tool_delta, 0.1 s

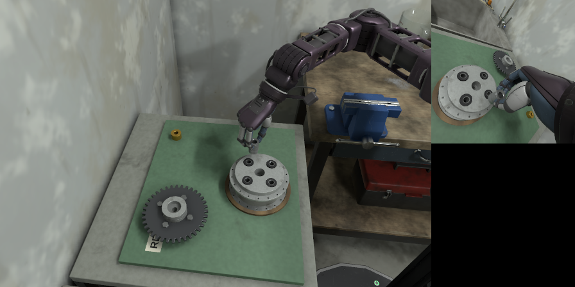R 85 555 527, 0 100 1, -81 0 -58, 16, tips 12 24 104, 20 52 105, 6 52 105, -8 34 48, -18 35 43. Base. Camera 693, -1 73 69, 100 1 0

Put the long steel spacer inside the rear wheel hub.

R538512507500501499485t502517495i498490496m500493497r500500500l500500499 B500500500
